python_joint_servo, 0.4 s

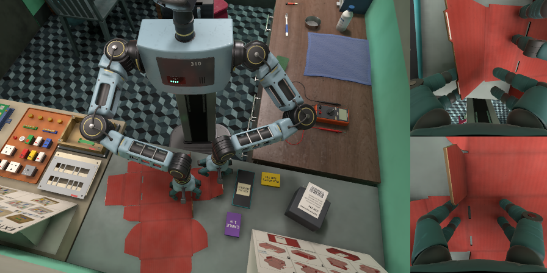R joints 72 18 -93 91 -115 79 -19, 462 -9 820, 14 1 -99, 9 -100 0, 70, tips 19 -43 131, 19 43 131, -19 44 131, -19 -43 131. L joints 48 44 -70 120 -118 86 -16, 374 98 831, 2 -16 -99, 9 -98 16, 41, tips 19 28 113, 19 -29 113, -19 -29 113, -19 28 113. Torso joints 685. Base. Camera 748 104 1834, -47 -4 -88, -3 100 -3
right.servo_j([1.265, 0.315, -1.632, 1.586, -2.001, 1.375, -0.335])
right.gripper.move(0.070)
right.move_thumb(0.019, -0.043, 0.131)
right.move_index(0.019, 0.043, 0.131)
right.move_middle(-0.019, 0.044, 0.131)
right.move_ring(-0.019, -0.043, 0.131)
left.servo_j([0.840, 0.769, -1.215, 2.088, -2.059, 1.498, -0.281])
left.gripper.move(0.041)
left.move_thumb(0.019, 0.028, 0.113)
left.move_index(0.019, -0.029, 0.113)
left.move_middle(-0.019, -0.029, 0.113)
left.move_ring(-0.019, 0.028, 0.113)
torso.move(0.685)
base.move(0.000, 0.000, 0.000)

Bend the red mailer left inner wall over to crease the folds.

right.servo_j([1.249, 0.316, -1.647, 1.583, -2.026, 1.351, -0.328])
right.move_middle(-0.019, 0.041, 0.131)
right.move_ring(-0.019, -0.045, 0.131)
left.servo_j([0.871, 0.716, -1.224, 2.067, -2.057, 1.557, -0.252])
left.gripper.move(0.040)
left.move_thumb(0.019, 0.029, 0.113)
left.move_index(0.019, -0.028, 0.112)
left.move_middle(-0.019, -0.028, 0.112)
